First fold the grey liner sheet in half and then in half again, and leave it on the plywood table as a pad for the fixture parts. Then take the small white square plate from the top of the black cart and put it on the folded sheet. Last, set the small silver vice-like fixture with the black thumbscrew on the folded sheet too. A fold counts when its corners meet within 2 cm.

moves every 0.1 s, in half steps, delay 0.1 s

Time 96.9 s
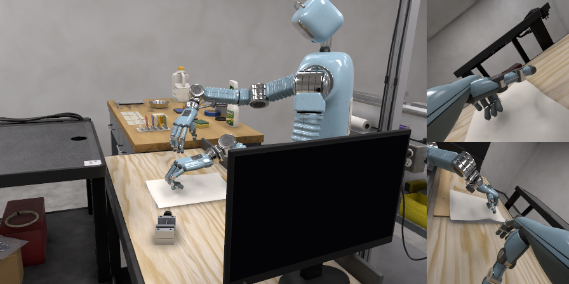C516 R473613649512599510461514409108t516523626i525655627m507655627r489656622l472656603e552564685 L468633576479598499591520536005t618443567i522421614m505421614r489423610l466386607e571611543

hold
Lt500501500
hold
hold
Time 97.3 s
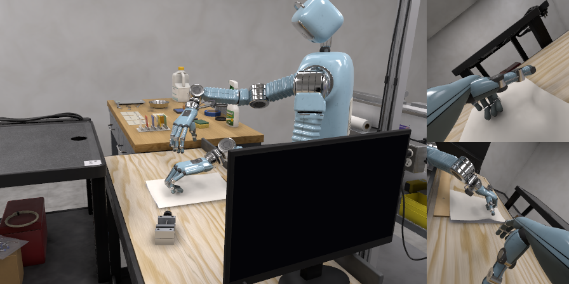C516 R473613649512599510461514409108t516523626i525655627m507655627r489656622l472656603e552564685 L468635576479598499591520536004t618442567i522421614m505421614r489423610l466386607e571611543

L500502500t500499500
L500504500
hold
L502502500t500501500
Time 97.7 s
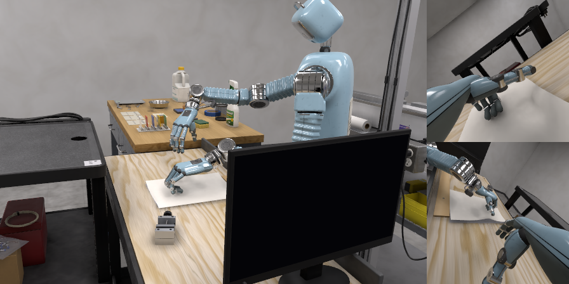C516 R473613649512599510461514409108t516523626i525655627m507655627r489656622l472656603e552564685 L467636576479598499591520536004t618442567i522421614m505421614r489423610l466386607e572611543

L502504500
L500506500
L500504500t500499500
hold
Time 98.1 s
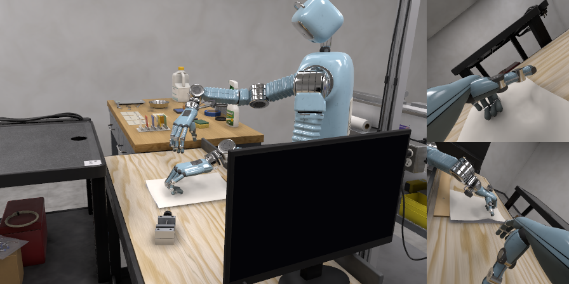C516 R473613649512599510461514409108t516523626i525655627m507655627r489656622l472656603e552564685 L467637576479598499591520536005t618443567i522421614m505422613r489423610l466386607e572611543

hold
Lt500501500e494498490
Le474490466
Le456482446
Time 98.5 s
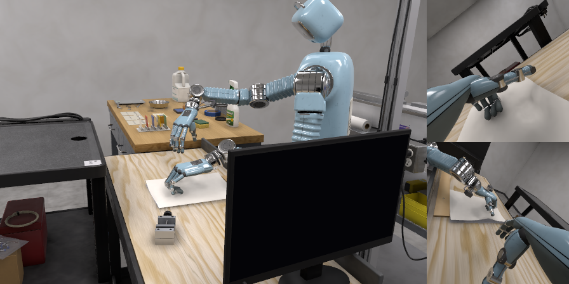C516 R473613649512599510461514409108t516523626i525655627m507655627r489656622l472656603e552564685 L468637576479598499591520536004t618442567i522421614m505421613r489423610l466386607e571611542

Lt500499500e450478444
Le446474448
Le444470452
Lt500501500e452472462
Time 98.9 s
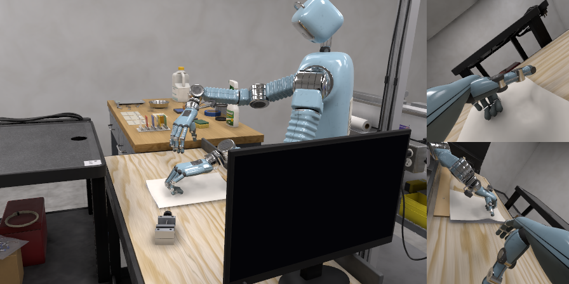C516 R473613649512599510461514409108t516523626i525655627m507655627r489656622l472656603e552564685 L468637576478598499591521536004t618442567i522421614m505422613r489423610l466386607e561607531

hold
L500502498500500500500
Lt500499500
hold
hold
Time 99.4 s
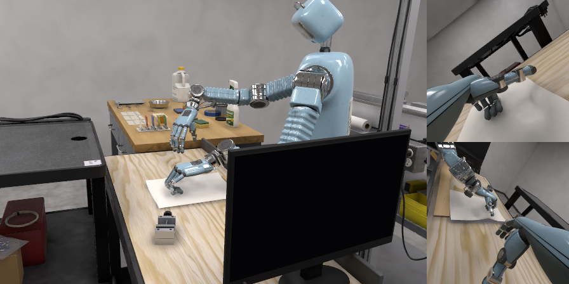C516 R473613649512599510461514409108t516523626i525655627m507655627r489656622l472656603e552564685 L467637576478598499591521536005t618443567i522421614m505422613r489423610l466386607e554603526

L492502496t500501500
L476504490
R500500500 L458504482
L444504476t500499500
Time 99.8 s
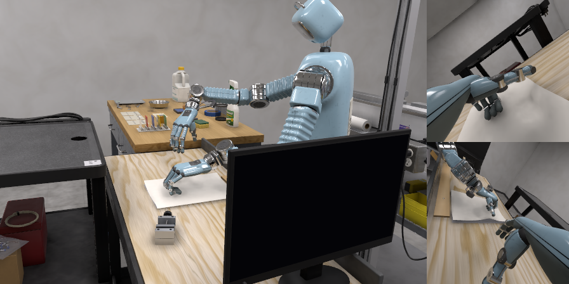C516 R473613649512599510461514409108t516523626i525655627m507655627r489656622l472656603e552564685 L465637575478598499591521536004t618443567i522422614m505422612r489423610l466386607e553603526

L434504472
L430504468
L430504468t500501500
L430506468
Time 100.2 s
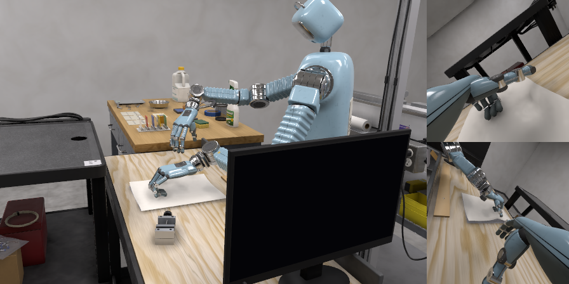C516 R473613649512599510461514409108t516523626i525655627m507655627r489656622l472656603e552564685 L452637569479598499591520536003t618442567i522422614m505422611r489423610l466386607e547600525

L432506470
L436506470t500499500
L442506474
L454506480
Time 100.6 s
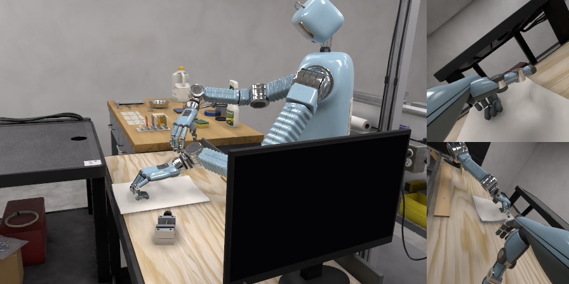C516 R473613649512599510461514409108t516523626i525655627m507655627r489656622l472656603e552564685 L437637563479598499591520536004t618443567i522422613m505423611r489423610l466386607e539596526

L470506486t500501500
L486506492
hold
Lt500499500
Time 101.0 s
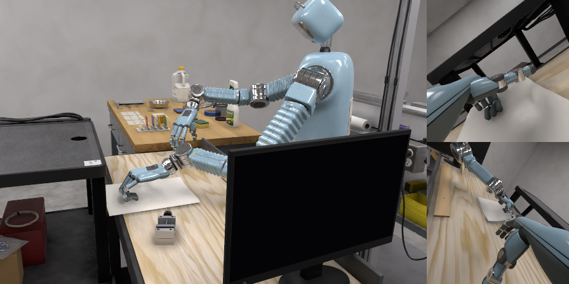C516 R473613649512599510461514409108t516523626i525655627m507655627r489656622l472656603e552564685 L430637560479598499591520536004t618443567i522422613m505423611r489423610l466386607e535594527

hold
L498494498
L492472496t500501500
L478460490
L460470482
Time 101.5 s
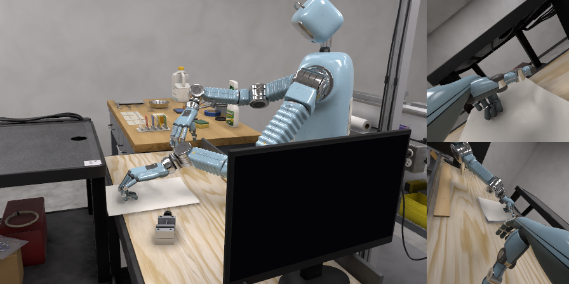C516 R473613649512599510461514409108t516523626i525655627m507655627r489656622l472656603e552564685 L429635559478598499591521536004t618442567i522422614m505422613r489423610l466386607e535593527

L448486476t500499500
L462494482
hold
Lt500501500
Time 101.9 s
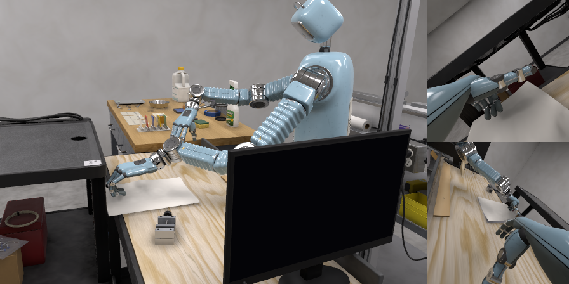C516 R473613649512599510461514409108t516523626i525655627m507655627r489656622l472656603e552564685 L420631555479598499591520536004t618442567i522422614m505422613r489423610l466386607e529590527

L502500500
hold
Lt500499500
hold
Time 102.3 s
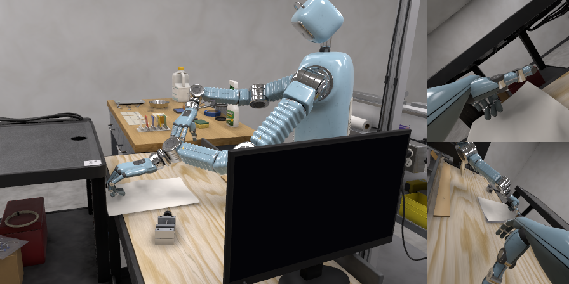C516 R473613649512599510461514409108t516523626i525655627m507655627r489656622l472656603e552564685 L420631555478598499591521536005t618443567i522422614m505422613r489423610l466386607e529590527

L488496494
L468494486t500501500
L458494482
L462496484
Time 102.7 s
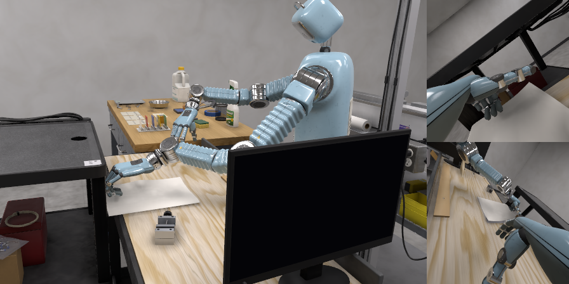C516 R473613649512599510461514409108t516523626i525655627m507655627r489656622l472656603e552564685 L417630553478598499591521536004t618442567i522422614m505422613r489423610l466386607e527588528

L476498490t500499500
L492498496
hold
Lt500501500
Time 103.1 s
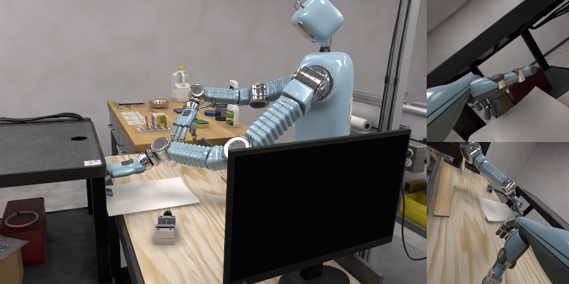C516 R473613649512599510461514409108t516523626i525655627m507655627r489656622l472656603e552564685 L411630551478598499591520536004t618442567i522422614m505422613r489423610l466386607e523586530

hold
L492504496
L480512492t500499500
L474516490
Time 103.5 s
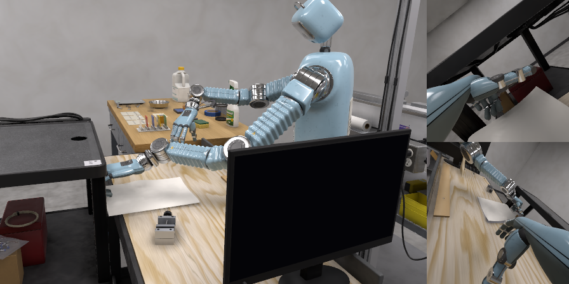C516 R473613649512599510461514409108t516523626i525655627m507655627r489656622l472656603e552564685 L409630550478598499591521536005t618443567i522422614m505422613r489423610l466386607e523586531

L474516490
L476518488t500501500
L478522490
L486526494
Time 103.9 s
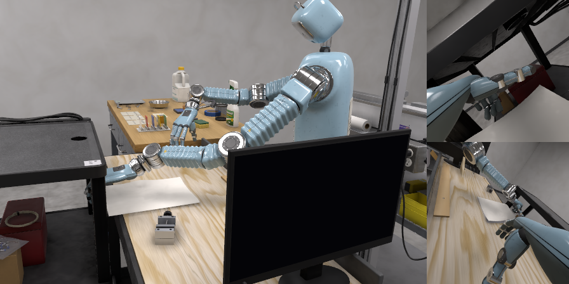C516 R473613649512599510461514409108t516523626i525655627m507655627r489656622l472656603e552564685 L404635548479598499591520536004t618442567i522422614m505422613r489423610l466386607e519584535

L494530498t500499500
L502530500t500498500
L508530502
L518522506t500501500
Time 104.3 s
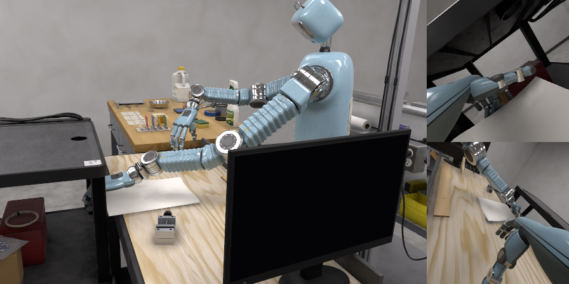C516 R473613649512599510461514409108t516523626i525655627m507655627r489656622l472656603e552564685 L403642547478598499591520536004t618442567i522422614m505422613r489423610l466386607e517583540

L526508510
L532498512
L532494512t500499500
L524486510
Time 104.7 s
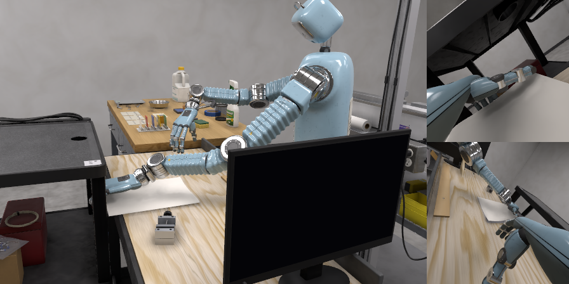C516 R473613649512599510461514409108t516523626i525655627m507655627r489656622l472656603e552564685 L408643550478598499591521536005t618443567i522422614m505422613r489423610l466386607e521587538

L510474504
L502466502t500501500
L500466500e496490482
L500476500e496490486
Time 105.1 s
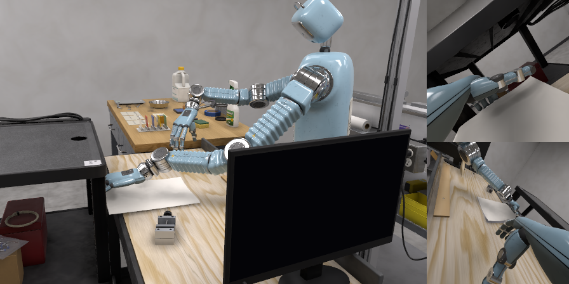C516 R473613649512599510461514409108t516523626i525655627m507655627r489656622l472656603e552564685 L410638551478598499591521536004t618442567i522422614m505422613r489423610l466386607e524588534

Lt500499500
hold
hold
Lt500501500
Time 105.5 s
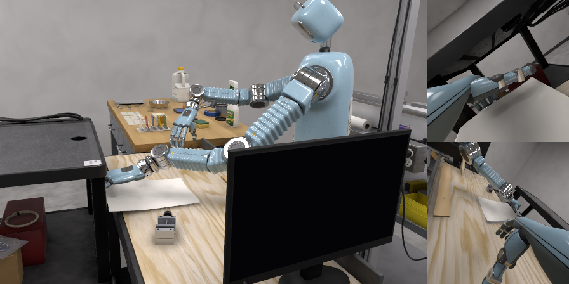C516 R473613649512599510461514409108t516523626i525655627m507655627r489656622l472656603e552564685 L410636550478598499591521536004t618442567i522422614m505422613r489423610l466386607e524587533

L502498500
L518498508
L544498518t500499500
L562500526
L568500528
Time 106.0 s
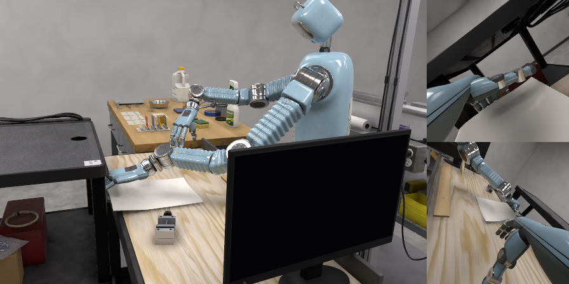C516 R473613649512599510461514409108t516523626i525655627m507655627r489656622l472656603e552564685 L415635552478598499591521536005t618443567i522422614m505422613r489423610l466386607e527589531

L568500528t500501500
L568500528
L568500528e536518488
L568498530t500499500e536516490
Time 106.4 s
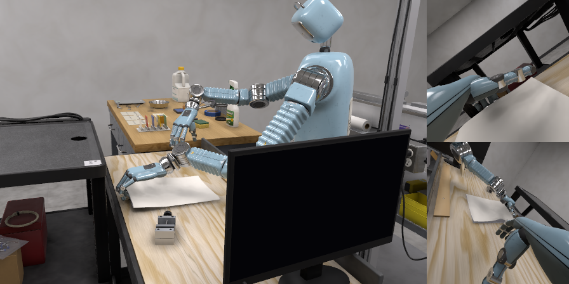C516 R473613649512599510461514409108t516523626i525655627m507655627r489656622l472656603e552564685 L430635558478598499591521536005t618443567i522422614m505422613r489423610l466386607e536595527

L566498528e536518494
L564500526e534516496
L554500522t500501500e528514498
L540500518e520510500
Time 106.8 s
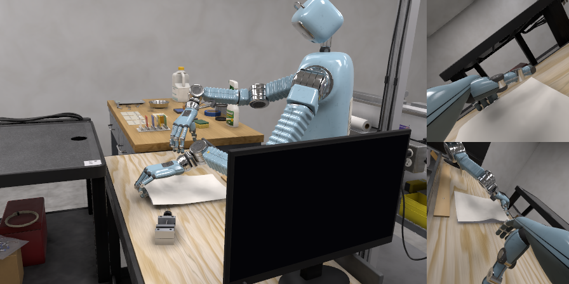C516 R473613649512599510461514409108t516523626i525655627m507655627r489656622l472656603e552564685 L444635564478597499591521536004t618442567i522422614m505422613r489423610l466386607e544598525

L524500512e510506500
L510500504t500499500
L502500500
hold
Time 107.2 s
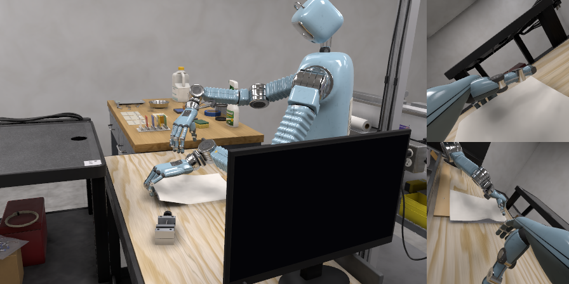C516 R473613649512599510461514409108t516523626i525655627m507655627r489656622l472656603e552564685 L450635567478598499591521536005t618443567i522422614m505422613r489423610l466386607e547600525

Lt500501500
hold
hold
L506492502t500499500
L514482504
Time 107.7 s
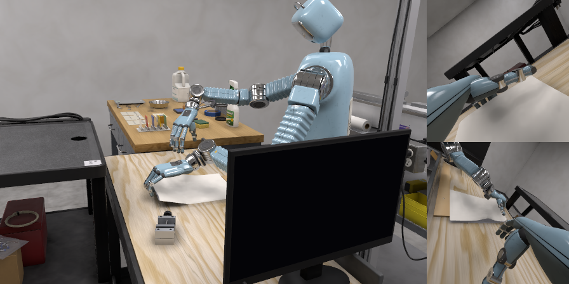C516 R473613649512599510461514409108t516523626i525655627m507655627r489656622l472656603e552564685 L450635567478598499591521536005t618443567i522422614m505422613r489423610l466386607e547600525

L518474506502500498500
L520472508502498496500t500501500
L520472508502500494500
L522472508502500494500
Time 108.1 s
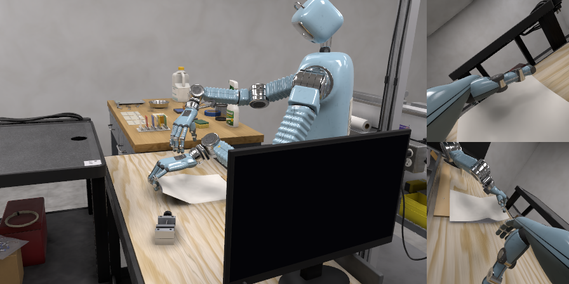C516 R473613649512599510461514409108t516523626i525655627m507655627r489656622l472656603e552564685 L454629569480598500591519537004t618442567i522422614m505422613r489423610l466386607e548600525

L522474508502500496500t500499500
L520476508502500496500
L514482506500500496500
Lt500501500
